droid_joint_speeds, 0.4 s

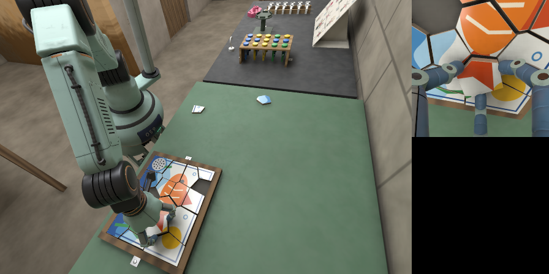R joints 34 33 94 8 45 -40, 422 -298 39, 0 0 -100, 100 0 0, 53, tips 0 -33 146, 30 18 146, -31 18 146. Torso joints 231. Base. Camera 696 -305 596, -46 46 -76, 80 58 -14

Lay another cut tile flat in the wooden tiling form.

[0.00, 0.01, 0.00, 0.00, -0.01, 0.00, 0.59, 0.000, -0.024, 0.006, 0.029, 0.018, 0.006, -0.028, 0.018, 0.006, 0.000, 0.000, 0.000, 0.000]
